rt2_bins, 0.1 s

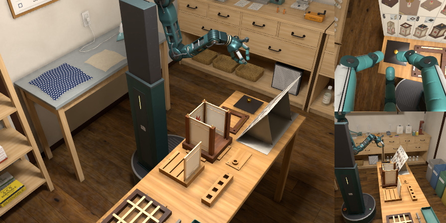R 311 -397 320, 29 -49 -82, -90 15 -41, 27, tips 0 -22 152, 18 11 152, -19 11 152. Base. Camera -1187 -1401 1407, 51 58 -63, 72 -69 -5

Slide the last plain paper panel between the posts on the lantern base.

0 128 128 128 128 128 128 207 128 128 128 128 128 128 128 128 128 128 128 119
